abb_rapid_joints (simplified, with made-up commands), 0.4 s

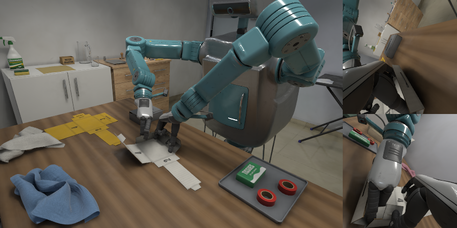R joints 108 38 -110 111 61 -30 35, 529 -35 39, 10 15 -98, 55 82 18, 32, tips 14 14 108, 16 78 108, 6 44 74. L joints 132 11 -140 112 29 -6 57, 476 -12 15, 30 -3 -95, 6 100 -1, 60, tips 14 5 124, 14 -95 126, 6 -44 72. Torso joints 188. Base. Camera 851 504 408, -57 -72 -40, -79 61 3
T_ROB_R: MoveAbsJ [108.3,37.7,-109.5,111.1,61.0,-29.6,34.9], v10, fine, tool0;
T_ROB_R: g_MoveTo 32.1;
T_ROB_R: Set_thumb [13.8,13.7,108.3];
T_ROB_R: Set_index [16.1,78.1,107.7];
T_ROB_R: Set_middle [6.3,43.6,74.2];
T_ROB_L: MoveAbsJ [131.9,11.3,-139.9,112.3,29.1,-6.0,56.7], v10, fine, tool0;
T_ROB_L: g_MoveTo 59.8;
T_ROB_L: Set_thumb [13.6,5.3,124.4];
T_ROB_L: Set_index [13.7,-95.2,125.9];
T_ROB_L: Set_middle [6.1,-43.8,72.4];
Set_torso [187.9];
Set_base [0.0,0.0,0.0];

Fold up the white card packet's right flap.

T_ROB_R: MoveAbsJ [110.1,34.2,-111.1,108.4,67.1,-32.2,31.9], v40, fine, tool0;
T_ROB_R: g_MoveTo 29.3;
T_ROB_R: Set_thumb [16.8,16.7,106.3];
T_ROB_R: Set_index [15.4,78.4,107.7];
T_ROB_R: Set_middle [6.3,43.6,74.3];
T_ROB_L: MoveAbsJ [130.6,11.4,-140.0,111.6,28.6,-5.7,56.3], v20, fine, tool0;
T_ROB_L: g_MoveTo 57.6;
T_ROB_L: Set_thumb [15.2,2.6,125.1];
T_ROB_L: Set_index [15.4,-95.6,125.9];
T_ROB_L: Set_middle [6.1,-43.7,72.3];
Set_base [0.0,0.2,0.0];
